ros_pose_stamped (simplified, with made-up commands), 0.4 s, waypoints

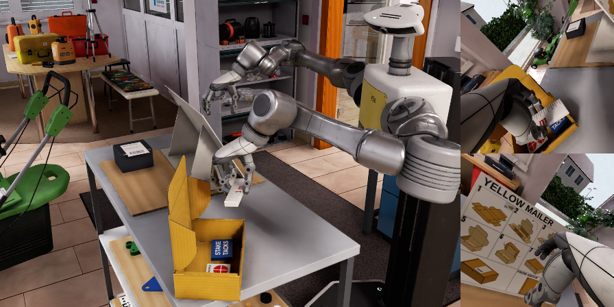R 575 -235 207, 7 1 -100, 99 14 7, 74, tips 11 6 134, 26 97 136, 7 96 135, -11 43 71. L 546 346 192, -7 1 -100, -97 23 7, 27, tips 14 -24 134, 26 -67 136, 7 -67 135, -11 -47 60. Base. Camera 572 1304 692, -2 -92 -39, -100 3 -2
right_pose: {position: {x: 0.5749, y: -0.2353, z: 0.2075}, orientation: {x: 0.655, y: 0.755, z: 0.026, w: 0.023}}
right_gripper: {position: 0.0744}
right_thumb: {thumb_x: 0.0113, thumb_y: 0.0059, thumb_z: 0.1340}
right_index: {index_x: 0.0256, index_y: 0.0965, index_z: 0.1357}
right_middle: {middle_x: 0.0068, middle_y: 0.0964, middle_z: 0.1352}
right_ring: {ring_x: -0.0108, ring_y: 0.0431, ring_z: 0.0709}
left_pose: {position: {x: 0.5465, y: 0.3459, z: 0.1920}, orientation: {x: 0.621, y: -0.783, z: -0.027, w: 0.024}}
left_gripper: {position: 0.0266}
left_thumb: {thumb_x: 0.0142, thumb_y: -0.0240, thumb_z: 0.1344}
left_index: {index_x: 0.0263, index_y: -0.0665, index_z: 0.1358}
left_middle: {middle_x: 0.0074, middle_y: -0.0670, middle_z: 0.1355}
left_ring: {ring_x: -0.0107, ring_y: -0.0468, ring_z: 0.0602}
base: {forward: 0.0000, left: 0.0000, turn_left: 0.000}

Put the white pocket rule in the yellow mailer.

right_pose: {position: {x: 0.5755, y: -0.2353, z: 0.2070}, orientation: {x: 0.655, y: 0.755, z: 0.025, w: 0.023}}
right_gripper: {position: 0.0747}
right_thumb: {thumb_x: 0.0117, thumb_y: 0.0056, thumb_z: 0.1340}
right_index: {index_x: 0.0256, index_y: 0.0967, index_z: 0.1356}
right_middle: {middle_x: 0.0067, middle_y: 0.0962, middle_z: 0.1352}
right_ring: {ring_x: -0.0108, ring_y: 0.0436, ring_z: 0.0706}
left_pose: {position: {x: 0.5900, y: 0.4008, z: 0.0922}, orientation: {x: 0.667, y: -0.745, z: 0.007, w: -0.007}}
left_gripper: {position: 0.0117}
left_thumb: {thumb_x: 0.0159, thumb_y: -0.0463, thumb_z: 0.1286}
left_index: {index_x: 0.0240, index_y: -0.0560, index_z: 0.1324}
left_middle: {middle_x: 0.0063, middle_y: -0.0574, middle_z: 0.1314}
left_ring: {ring_x: -0.0107, ring_y: -0.0461, ring_z: 0.0606}
base: {forward: -0.0002, left: 0.0001, turn_left: 0.000}
